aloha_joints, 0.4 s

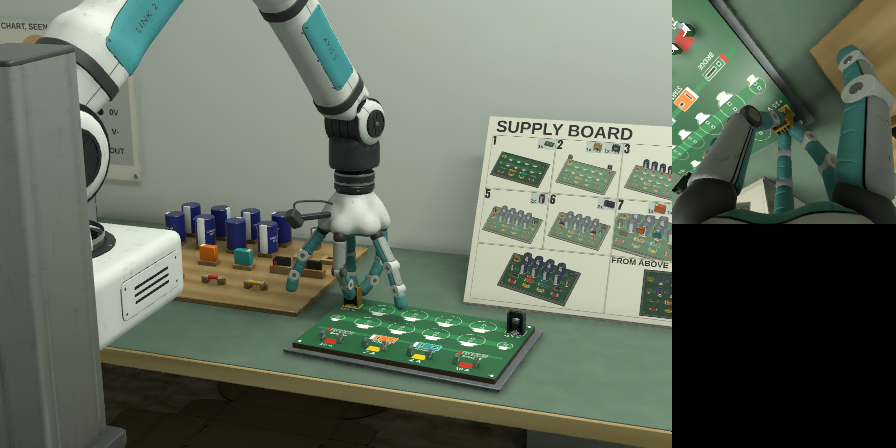R joints 19 41 102 -2 40 -11, 553 -177 42, -6 -1 -100, 99 -12 -5, 12, tips 0 -13 146, 90 -29 145, 7 12 146, -8 12 146, -90 -29 145. Torso joints 702. Base. Camera -863 -683 607, 89 34 -30, 35 -94 -1
[0.335, 0.707, 1.785, -0.038, 0.698, -0.186, 0.08, 0.000, -0.013, 0.146, 0.090, -0.029, 0.145, 0.007, 0.012, 0.146, -0.008, 0.012, 0.146, -0.090, -0.029, 0.145, 0.702, 0.000, 0.000, 0.000]

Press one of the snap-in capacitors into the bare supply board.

[0.335, 0.642, 1.794, -0.035, 0.754, -0.189, 0.14, 0.000, -0.019, 0.147, 0.109, -0.036, 0.133, 0.011, 0.015, 0.147, -0.011, 0.016, 0.146, -0.110, -0.036, 0.131, 0.702, 0.000, 0.000, 0.000]
